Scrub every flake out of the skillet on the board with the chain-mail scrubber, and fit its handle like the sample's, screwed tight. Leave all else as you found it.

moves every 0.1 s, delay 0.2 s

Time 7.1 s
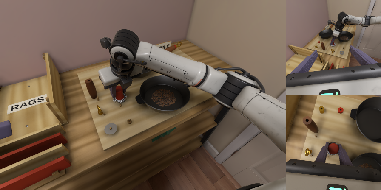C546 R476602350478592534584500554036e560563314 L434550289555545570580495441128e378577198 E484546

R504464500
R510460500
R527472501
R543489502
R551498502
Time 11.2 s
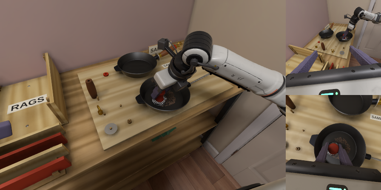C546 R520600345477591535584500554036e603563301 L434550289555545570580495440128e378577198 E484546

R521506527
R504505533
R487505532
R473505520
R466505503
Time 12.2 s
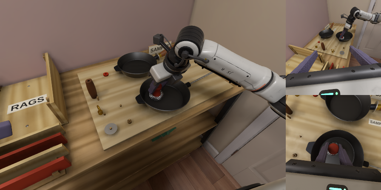C546 R514600350478591535585500553036e597564304 L434550289555545570580495440128e378577198 E484546

R533505495
R521505513
R504503524
R492500519
R488497507
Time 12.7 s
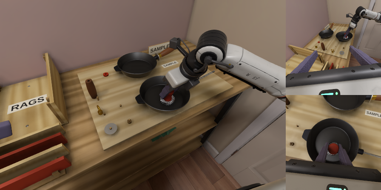C546 R524600350478592534584501554036e605562299 L434550289555545570580495441128e378577198 E484546

R491496501
hold
hold
hold
R496490500
R490480500
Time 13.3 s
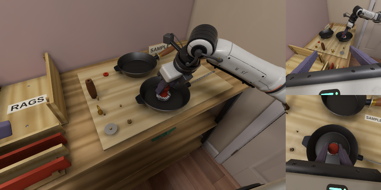C546 R521599352478592534584500554036e601563302 L434550289555545570580495441128e378577198 E484546

R481472499
R472470499
R462476499
R454486498
R451494498
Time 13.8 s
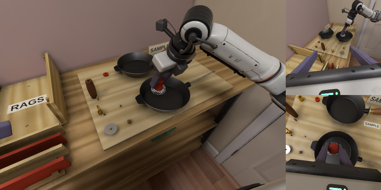C546 R511587352478592534584500554036e588558311 L434550289555545570580495441128e378577198 E484546

R451499498
R451500498
R453502499501500501500
R464511499
R477521499
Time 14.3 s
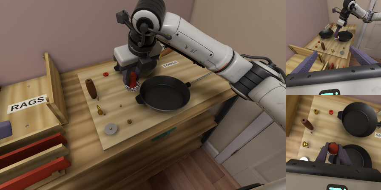C546 R484585351479592534584500553036e563556317 L434550289555546570580495441128e378577198 E484546

R490524499
R497520500
R500511500
hold
hold
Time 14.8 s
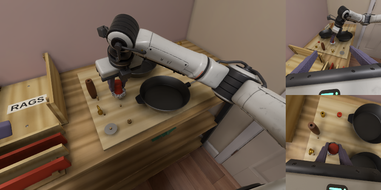C546 R475595350478591534584500553036e560560315 L434550289555545570580495441128e378577198 E484546

hold
R500507500
R500515500
R501515500
R501510500500500500526
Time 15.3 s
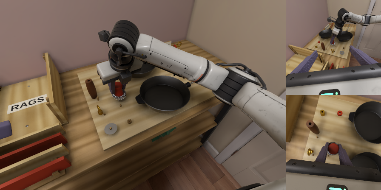C546 R475599350478591534584500554036e560562315 L434550289555545570580495441128e378577198 E484546

R500506500
R500502500
hold
hold
hold
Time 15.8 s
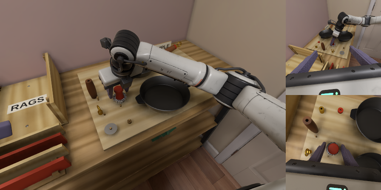C546 R476602350478591534584500554062e561563314 L434550289555545570580495441128e378577198 E484546

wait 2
R500489500 L496505509498497500460
R501477501 L492511520496494501460
R507471503498497500500 L494515528493491501460
R515471506496494500474 L499518532492488501500
R522480509495493501500 L504518530493488502460e484463516
